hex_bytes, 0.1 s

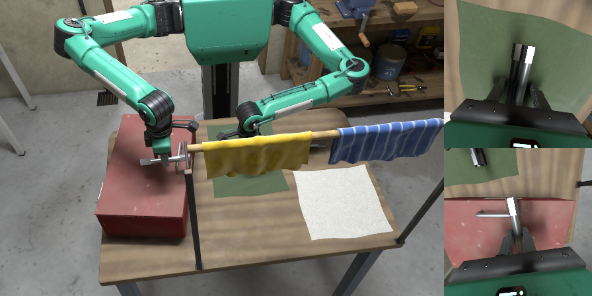R -169 894 703, -1 100 -1, 14 -1 -99, 20. L 83 1060 838, 1 100 0, -14 0 99, 56. Base. Camera 1091, 0 77 64, 100 0 0

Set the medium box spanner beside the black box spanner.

800800800800800800DD678F81A7A180D80280E84F800800800
